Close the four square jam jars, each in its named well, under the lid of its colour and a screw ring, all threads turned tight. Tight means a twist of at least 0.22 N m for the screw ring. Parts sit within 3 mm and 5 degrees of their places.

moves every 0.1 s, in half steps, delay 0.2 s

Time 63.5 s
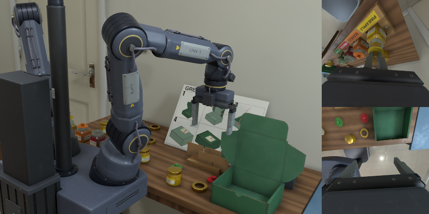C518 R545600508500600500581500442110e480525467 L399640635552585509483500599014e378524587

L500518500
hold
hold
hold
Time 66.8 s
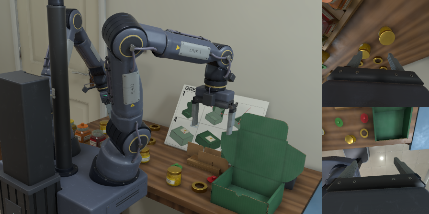C518 R545600508500600500581500442110e480525467 L449643653522597504483500599076e414530600

L591532532497500518500
L583546529497500518500
L565556523497500515500
L540554516499500511500
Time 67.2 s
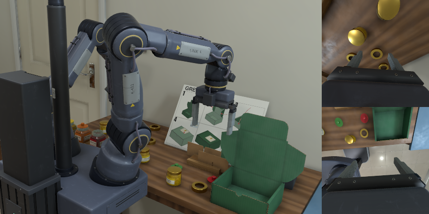C518 R545600508500600500581500442110e480525467 L469648661509600501483500599076e437541604

L517542507501500507500
L501522502
hold
hold
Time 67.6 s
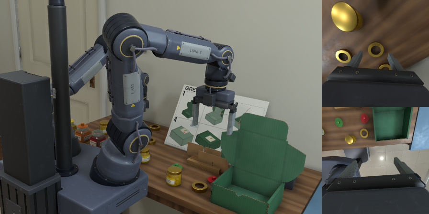C518 R545600508500600500581500442110e480525467 L479659664500600500483500599076e449555607

hold
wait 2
L497498500
L494498500
hold
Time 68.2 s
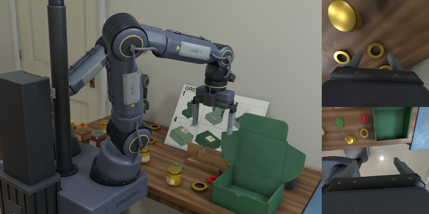C518 R545600508500600500581500442110e480525467 L479660664500600500483500599076e450555608

L497498500
hold
hold
L499508498
L499518498
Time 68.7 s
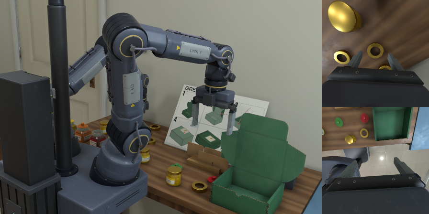C518 R545600508500600500581500442110e480525467 L479660664500600500483500599076e450555608

L497530500
L497538500
L499534498
L499524498
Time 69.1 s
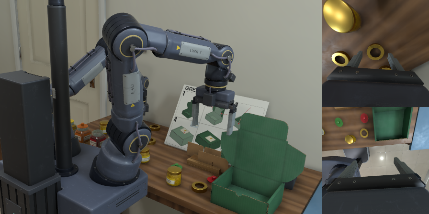C518 R545600508500600500581500442110e480525467 L479663664500600500483500599076e450557609

hold
L497502500
hold
L499500498500500500469
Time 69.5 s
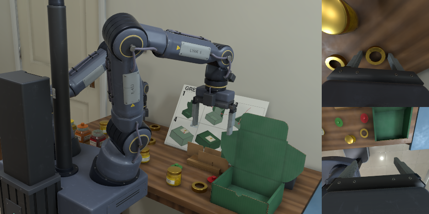C518 R545600508500600500581500442110e480525467 L479669664500600500483500599076e452560610

hold
hold
hold
hold
hold
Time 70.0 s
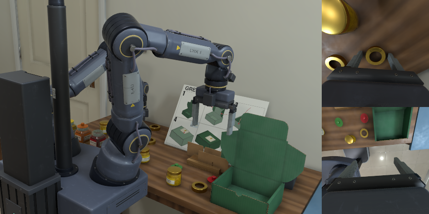C518 R545600508500600500581500442110e480525467 L479669664500600500483500599076e452560610

hold
hold
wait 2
L497482500
L496460498
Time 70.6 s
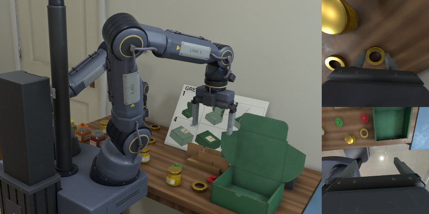C518 R545600508500600500581500442110e480525467 L479669664500600500483500599057e452560610

L485430495500496500500
L470412489500492500500
L449412481498492501500
L427424473498492501500
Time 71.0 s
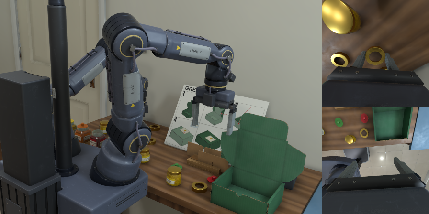C518 R545600508500600500581500442110e480525467 L478661664500600501482499598057e450555608

L409438468500492500500
L403456465500492500500
L399468463498492501500
L395474464498492501500
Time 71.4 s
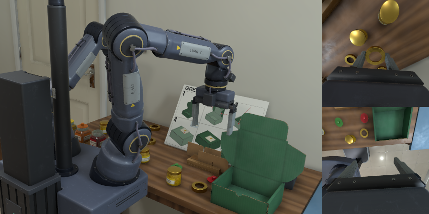C518 R545600508500600500581500442110e480525467 L463645659500600501476499597057e439540600

L392478461500492500500
L392482461500490500500
L395482461498490501500
L394482463498492501500
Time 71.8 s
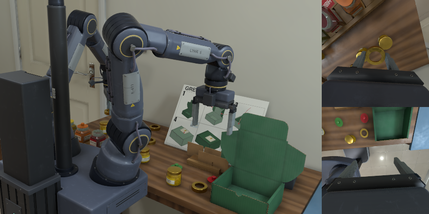C518 R545600508500600500581500442110e480525467 L442639651500600500470500595057e424529594

L394484463500492500500
L392486461500492500500
L395492461498492501500
L403500465500492503500
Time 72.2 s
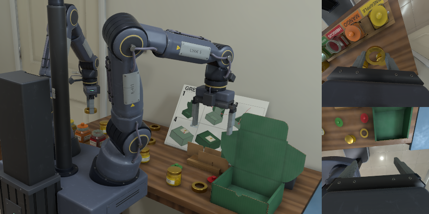C518 R545600508500600500581500442110e480525467 L420636643500600500464500593057e408523588

L428510475501494502500
L457516487500496500500
L479512494
hold
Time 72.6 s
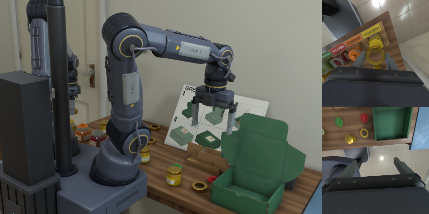C518 R545600508500600500581500442110e480525467 L400636636501600500459500591057e392521582

hold
L500498500
hold
hold
hold
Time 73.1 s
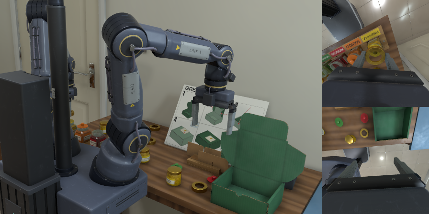C518 R545600508500600500581500442110e480525467 L398637635500600500458500591057e392521583

L502500499
hold
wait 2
L500508500
L500516500
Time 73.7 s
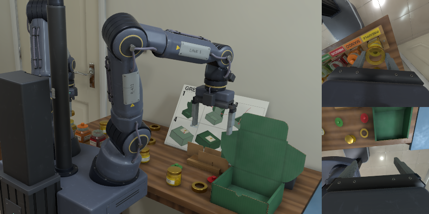C518 R545600508500600500581500442110e480525467 L398638635500600500458500591057e392521583

L500520500
L500522500
L502524499
L500524500
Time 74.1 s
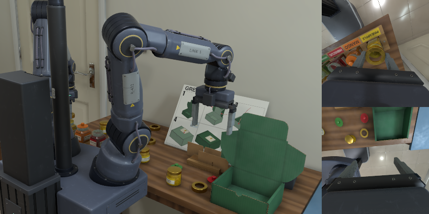C518 R545600508500600500581500442110e480525467 L398641635500600500458500591057e395521585

L499522498
L499518498
L499510498
hold
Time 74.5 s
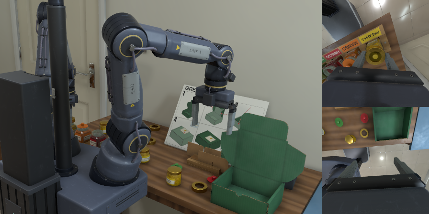C518 R545600508500600500581500442110e480525467 L398646635500600500458500591057e399523590

hold
L499500498500546500500
L499500498500592500500
L500500500500612500500
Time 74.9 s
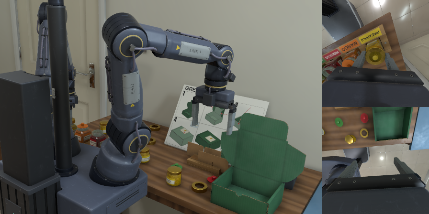C518 R545600508500600500581500442110e480525467 L398647635500600500461500592057e400523591

L500500500500614500500
L500500500500612500500
L499500498500614500500
L499500498500614500500
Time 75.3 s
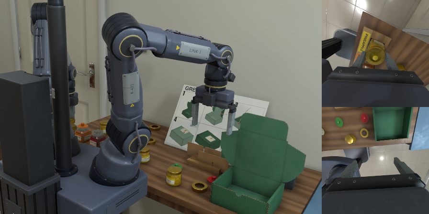C518 R545600508500600500581500442110e480525467 L398647635500600500539500592057e393524591

L499500498498612501500
L499500498498612501500
L499500498498612501500
L499500498498612501500
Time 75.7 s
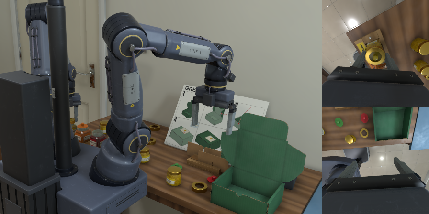C518 R545600508500600500581500442110e480525467 L398647635500600500595500532057e388524592

L499500498498614501500
L499500498500614500500
L499500498500612500500
L499500498500612500500
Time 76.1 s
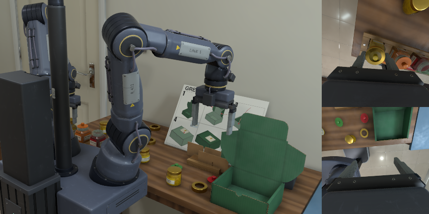C518 R545600508500600500581500442110e480525467 L398647635500600500588500452057e384525592

L498500501500614500500
L498500501500612500500
L498500501500612500500
L498500501500614500500
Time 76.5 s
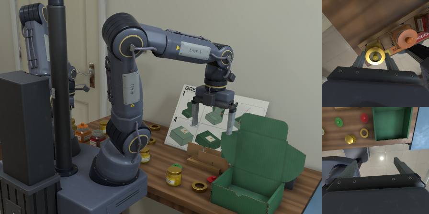C518 R545600508500600500581500442110e480525467 L398647635500600499525499403057e382526592

L498500501500612500500
L498500501502612499500
L498500501502614499500
L500500500500612500500
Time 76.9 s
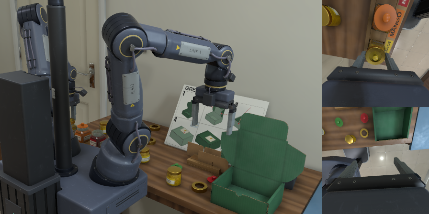C518 R545600508500600500581500442110e480525467 L398648635500600499445499417057e380526593

L500500500501606502500
L500500500500568500500
L498500501502526499500
hold
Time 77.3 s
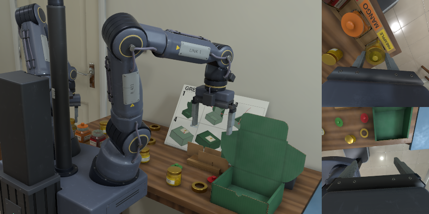C518 R545600508500600500581500442110e480525467 L398648635499600500402499479057e378527593

hold
L500500500500498500510
L500500500500498500508
hold
hold
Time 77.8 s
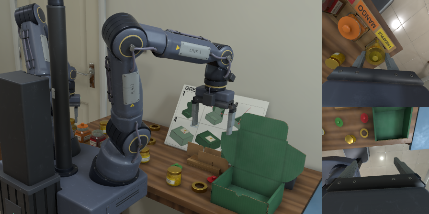C518 R545600508500600500581500442110e480525467 L398648635500600500401500483057e378527593

L499498498500494500500
L499498498500456500500
L499500498502416499500
L500500500502396499500
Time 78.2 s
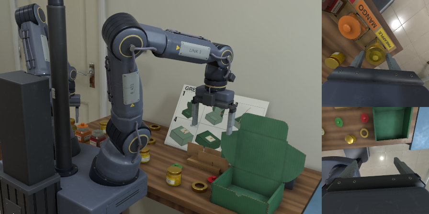C518 R545600508500600500581500442110e480525467 L398648635500600500402500482065e378527593

L500498500500392500500
L500498500498390501500
L499500498500390500500
L499500498500392500500
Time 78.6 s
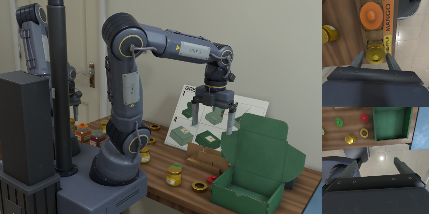C518 R545600508500600500581500442110e480525467 L398648635500600500436500423065e379526592

L499500498500390500500
L500498497500390500500
L500498497500390500500
L500500500500392500500
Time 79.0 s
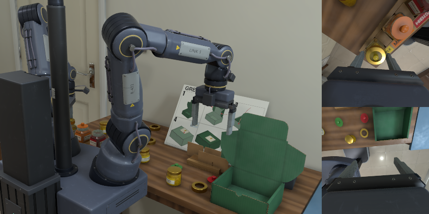C518 R545600508500600500581500442110e480525467 L398648635500600500510500401065e381526592

L500500500500392500500
L500500500500392500500
L499498498500392500500
L499498498500392500500e520496499
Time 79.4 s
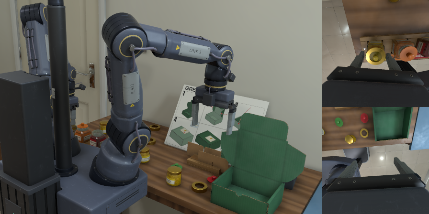C518 R545600508500600500581500442110e480525467 L398648635500600500579500438065e383525592

L499500498500390500500
L502500499500392500500
L500500500500398500500
L499498498500434500500
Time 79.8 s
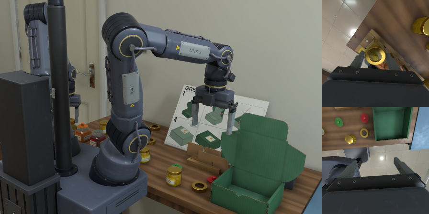C518 R545600508500600500581500442110e480525467 L398648635500600500599500513065e387525592

hold
hold
L500500500500500500480
hold
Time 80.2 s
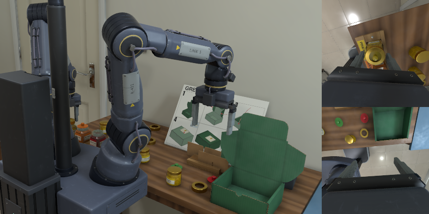C518 R545600508500600500581500442110e480525467 L398648635500600500581500559065e389524592

hold
hold
hold
hold
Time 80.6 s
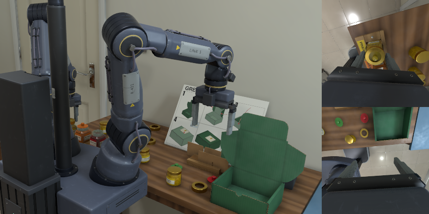C518 R545600508500600500581500442110e480525467 L398648635500600500581500559058e389524592

L499498498500508500500
L499500498500546500500
L499500498500588500500
L499500498500610500500
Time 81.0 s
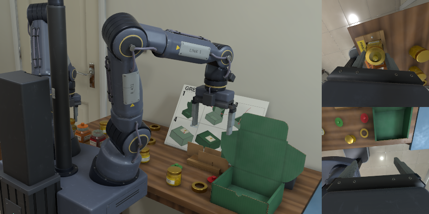C518 R545600508500600500581500442110e480525467 L398648635500600500584500554057e389524592

L499500498500610500500
L499500498500612500500
L499498498500614500500
L499498498500612500500
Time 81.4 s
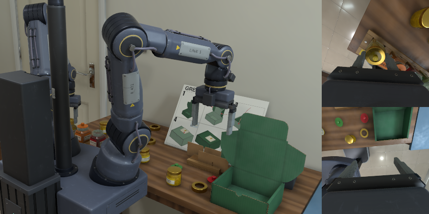C518 R545600508500600500581500442110e480525467 L398648635500600500598500479057e386525592

L499498498500610500500
L499498498501612502500
L499498498501614502500
L497498500500610500500
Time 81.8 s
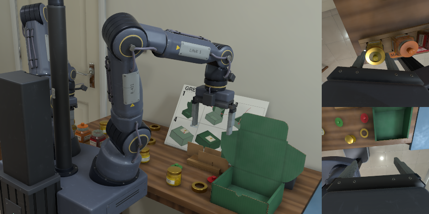C518 R545600508500600500581500442110e480525467 L398648635501600500551500414057e383525592

L498498501500612500500
L498498501501610502500
L498498501501606502500
L498498501501574502500
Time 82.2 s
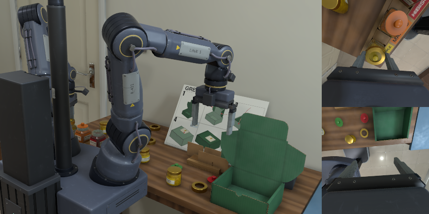C518 R545600508500600500581500442110e480525467 L398648635500600499472500404057e380526593

L500498500502542499500
L500498500502528499500
L500500500500524500500
L500500500500524500500
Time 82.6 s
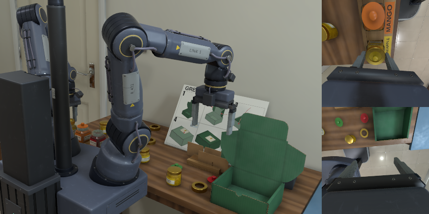C518 R545600508500600500581500442110e480525467 L398648635500600500430500428057e379526593

L500500500500524500500
L500500500500524500500
L500500500500500500500
hold
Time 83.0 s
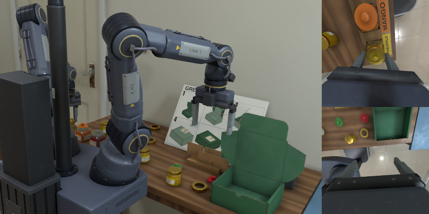C518 R545600508500600500581500442110e480525467 L398648635500600500420500440057e379527593

hold
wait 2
L499500498500498500500
L499500498500494500500
L499500498500490500500
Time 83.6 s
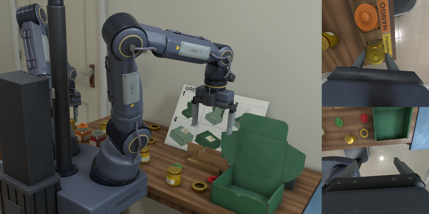C518 R545600508500600500581500442110e480525467 L398648635500600500421500439057e379527593

L497500500500492500500
L497500500498496501513
hold
L499498498
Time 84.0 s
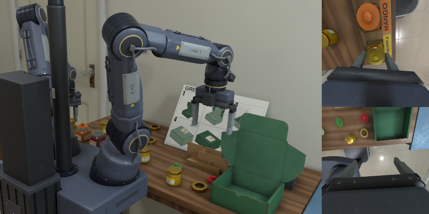C518 R545600508500600500581500442110e480525467 L398648635500600500424500435057e379526593

hold
hold
hold
hold
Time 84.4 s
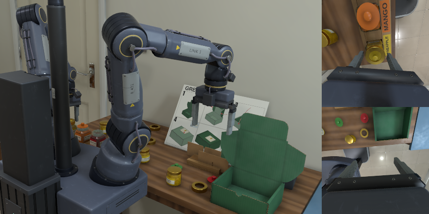C518 R545600508500600500581500442110e480525467 L398648635500600499424499435070e379527593

hold
L500484500502500499500
L506468500502498499506
L529456512502486499500
L558458524500472500500
L582472537500460500500
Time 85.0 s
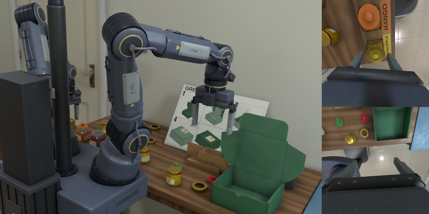C518 R545600508500600500581500442110e480525467 L399645635500600500424500435070e378526590

L595490542500454500500
L599502544500450500500
L598506542500450500500
L600508543500450500500
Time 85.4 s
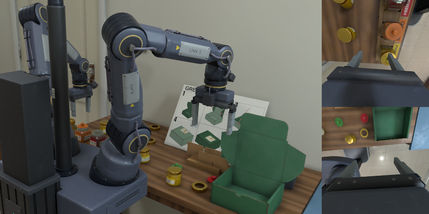C518 R545600508500600500581500442110e480525467 L414639642500600500444500417076e383526595

L602508544502450499500
L602510544502450499500
L599508544502450499500
L599508544500450500500
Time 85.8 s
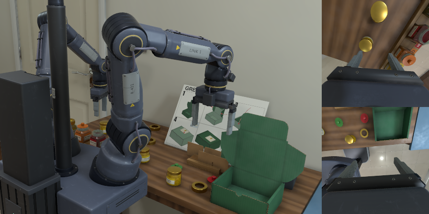C518 R545600508500600500581500442110e480525467 L436641652500600500478500403076e397531607

L599508544500450500500
L598510542502450499500
L595508542502450499500
L598510542502450499500
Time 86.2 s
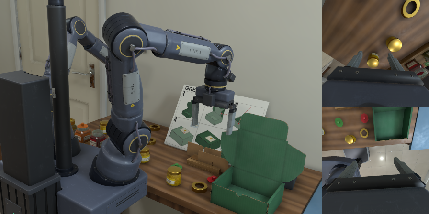C518 R545600508500600500581500442110e480525467 L457643662499600500515500401076e414539615

L596514544502452499500
L596522544502450499500
L593528541502450499500
L585544537502452499500
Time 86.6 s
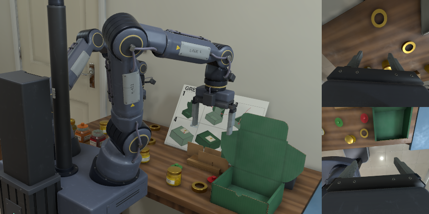C518 R545600508500600500581500442110e480525467 L478645671500600500549500413076e431552619

L571554533502454499500
L542552521502466499500
L518540511502478499500
L503520503502488499500
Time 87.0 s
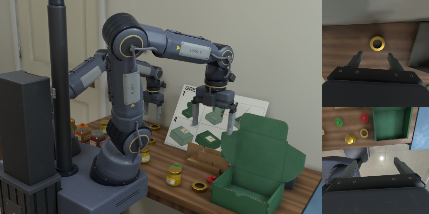C518 R545600508500600500581500442110e480525467 L496654679499600500576500435076e446573623

L498506501
hold
hold
L499498498
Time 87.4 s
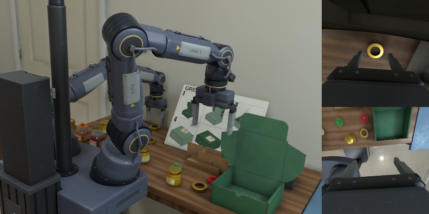C518 R545600508500600500581500442110e480525467 L499660680500600500583500444076e449580624

hold
hold
L496496498
hold
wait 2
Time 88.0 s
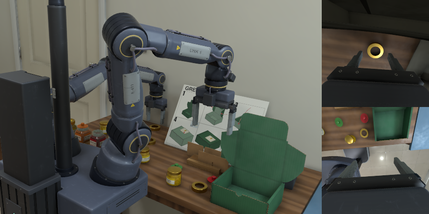C518 R545600508500600500581500442110e480525467 L499660680500600500583500444076e449579624

L499508498
L499518498
L497532500
L497540500
L497536500
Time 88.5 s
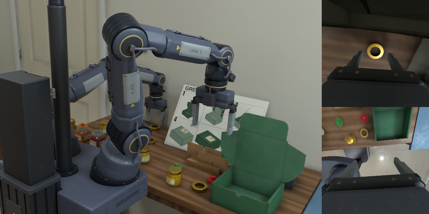C518 R545600508500600500581500442110e480525467 L499662680500600500583500444076e449580624

L497524500
hold
L499502498
hold
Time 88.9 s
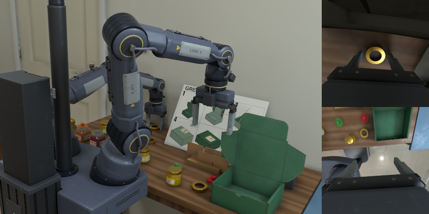C518 R545600508500600500581500442110e480525467 L499669680500600500583500444076e450584625

L499500498500500500469
hold
L497498500
hold
hold
